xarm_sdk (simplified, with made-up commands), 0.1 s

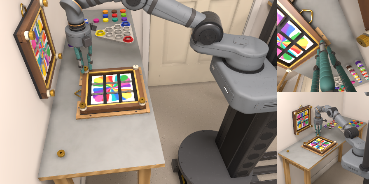R 682 -198 54, 1 0 -100, 100 7 1, 31. Camera 544 667 700, -9 -72 -69, -99 12 0
arm.set_servo_cartesian([682.5, -197.5, 54.2, 179.6, 0.3, 94.1])
arm.set_gripper_position(205)

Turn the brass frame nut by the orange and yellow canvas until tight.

arm.set_servo_cartesian([682.5, -197.5, 54.2, 179.6, 0.3, 106.6])
arm.set_gripper_position(86)
